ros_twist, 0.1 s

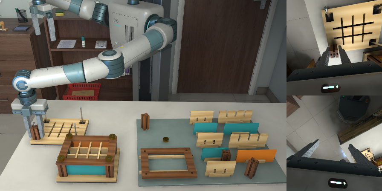R 453 -272 310, 0 0 -100, 0 100 0, 128. L 786 82 41, 1 1 -100, -62 78 0, 37. Base. Camera 1204 1005 801, -66 -53 -52, -63 77 1

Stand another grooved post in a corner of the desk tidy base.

right_twist: {linear: {x: 0.000, y: 0.000, z: 0.000}, angular: {x: 0.00, y: 0.00, z: 0.00}}
right_gripper: {position: 0.128}
left_twist: {linear: {x: -0.007, y: 0.013, z: 0.214}, angular: {x: 0.00, y: 0.00, z: 0.00}}
left_gripper: {position: 0.037}
cmd_vel: {linear: {x: 0.000, y: 0.000}, angular: {z: 0.00}}
